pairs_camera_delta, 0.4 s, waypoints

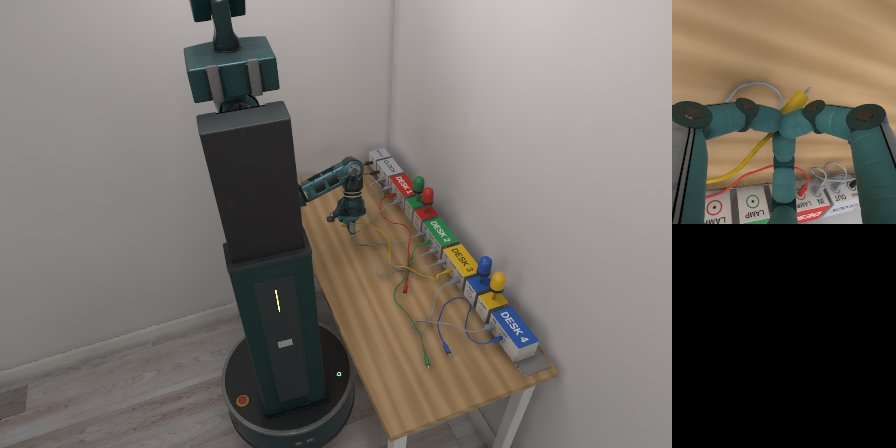R 44 1 1785, -8 51 86, -15 -85 50, 0, tips 0 -10 138, 4 2 135, -9 5 137. Base. Camera 1287, -4 -74 -67

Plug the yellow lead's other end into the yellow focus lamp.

position x=+1 y=+1 z=-1 rotation rx=+0.1 ry=+0.0 rz=+0.0 grip=+8 thumb thumb_x=+0 thumb_y=+18 thumb_z=-15 index index_x=-17 index_y=-10 index_z=-17 middle middle_x=+22 middle_y=-12 middle_z=-21 | base forward=+7 left=+0 turn_left=+4.4
